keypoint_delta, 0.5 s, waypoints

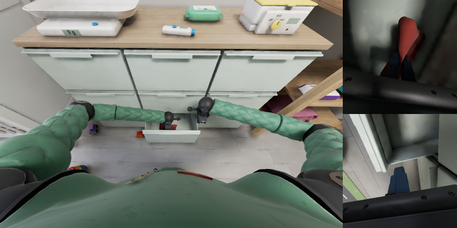R 200 721 405, 0 100 4, 1 -4 100, 0. L -20 909 463, 0 98 18, -1 18 -98, 8. Base. Head 0 56. Camera 1042, 0 84 54, 100 -1 0

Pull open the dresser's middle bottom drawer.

R500500500500500500500500500 L508505500500497527499495518 B500500500
